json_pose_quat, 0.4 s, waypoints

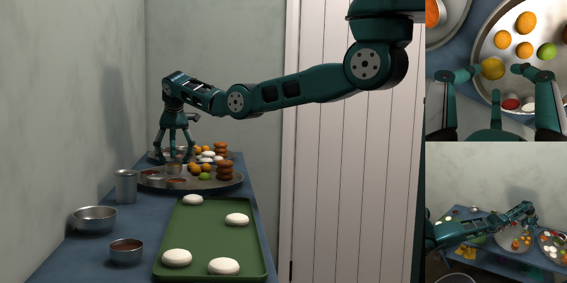R 573 -423 62, 1 0 -100, -23 97 0, 61, tips 0 -39 152, 34 19 152, -33 19 152. Base. Camera 343 953 323, 8 -99 -15, -100 -8 1
{"arm": {"position": [0.573, -0.423, 0.062], "rotation": [0.002, -0.117, 0.993, -0.002], "gripper": 0.061, "thumb": [0.000, -0.039, 0.152], "index": [0.034, 0.019, 0.152], "middle": [-0.033, 0.019, 0.152]}, "base": [0.000, 0.000, 0.000]}

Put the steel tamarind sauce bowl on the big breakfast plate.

{"arm": {"position": [0.567, -0.268, 0.078], "rotation": [0.000, -0.200, 0.980, -0.002], "gripper": 0.062, "thumb": [0.000, -0.040, 0.152]}}
